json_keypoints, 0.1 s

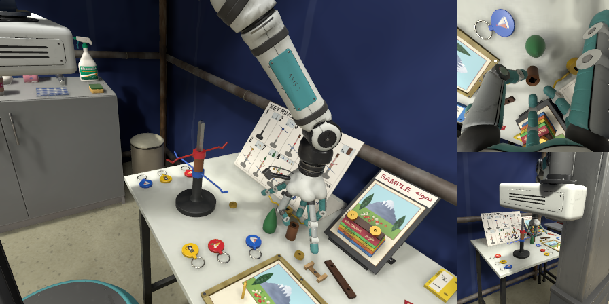R 575 -398 827, 0 0 -100, 96 -29 0, 42, tips 0 -29 146, 111 -36 131, 17 24 147, -17 24 146, -113 -37 129. Base. Camera 35 -673 1291, 62 64 -45, 76 -64 11
{"arm": {"points": [575.3, -398.2, 947.5, 546.0, -389.2, 827.4, 605.0, -407.4, 827.6], "thumb": [0.0, -28.6, 146.5], "index": [111.4, -36.1, 130.6], "middle": [17.0, 23.7, 146.7], "ring": [-16.7, 23.6, 146.3], "little": [-113.1, -36.5, 128.8]}, "base": [0.0, 0.0, 0.000]}

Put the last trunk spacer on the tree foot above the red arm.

{"arm": {"points": [575.3, -398.3, 942.4, 546.0, -389.3, 822.3, 605.0, -407.5, 822.4], "thumb": [0.0, -29.2, 146.0], "index": [113.3, -36.8, 128.6], "middle": [16.6, 23.6, 146.1], "ring": [-16.9, 23.9, 146.4], "little": [-113.0, -36.4, 128.9]}}
